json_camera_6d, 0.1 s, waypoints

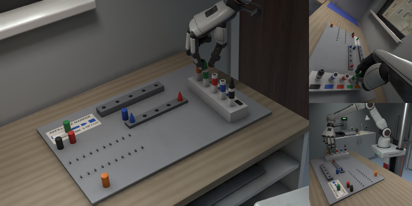R 162 -127 1434, 5 79 61, -100 8 -1, 7, tips 22 51 176, 35 83 179, 9 77 177, -14 60 80, -31 60 72. Base. Camera 858, -9 -82 -56
{"arm": {"position": [0.162, -0.127, 1.434], "rotation": [0.057, 0.608, -0.792, -0.997, 0.075, -0.014], "gripper": 0.007, "thumb": [0.022, 0.051, 0.176], "index": [0.035, 0.083, 0.179], "middle": [0.009, 0.077, 0.177], "ring": [-0.014, 0.060, 0.080], "little": [-0.031, 0.060, 0.072]}, "base": [0.000, 0.000, 0.000]}

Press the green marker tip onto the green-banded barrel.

{"arm": {"position": [0.160, -0.139, 1.427], "rotation": [0.058, 0.606, -0.793, -0.997, 0.075, -0.016], "gripper": 0.020, "thumb": [0.022, 0.044, 0.176], "index": [0.035, 0.090, 0.178], "middle": [0.009, 0.090, 0.177], "ring": [-0.015, 0.059, 0.081], "little": [-0.030, 0.057, 0.075]}, "base": [0.000, 0.000, 0.000]}
